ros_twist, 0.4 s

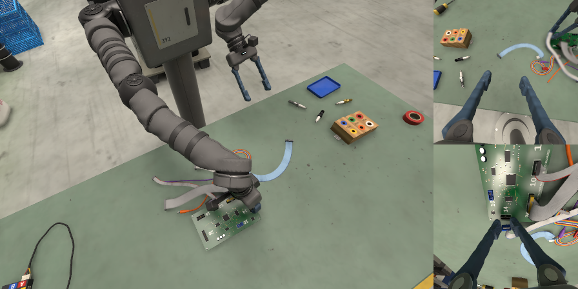R 750 -97 37, 11 20 -97, -99 -7 -13, 21. L 455 133 167, 66 5 -75, -6 -99 -13, 70. Camera 898 -252 692, -52 22 -83, 51 85 -9

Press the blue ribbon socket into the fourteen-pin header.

right_twist: {linear: {x: -0.001, y: -0.018, z: -0.018}, angular: {x: 0.03, y: 0.01, z: 0.03}}
right_gripper: {position: 0.016}
left_twist: {linear: {x: 0.000, y: 0.000, z: 0.000}, angular: {x: 0.00, y: 0.00, z: 0.00}}
left_gripper: {position: 0.070}
